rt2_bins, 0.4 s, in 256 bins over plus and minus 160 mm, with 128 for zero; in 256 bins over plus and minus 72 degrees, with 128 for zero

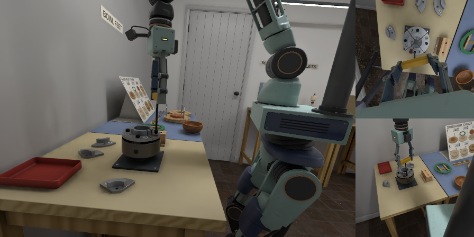R 413 248 220, -1 0 -100, 62 -78 -1, 79. Base. Camera 201 704 268, 29 -93 -22, -95 -31 8

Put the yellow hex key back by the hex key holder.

0 135 117 143 128 128 125 128 128 128 128
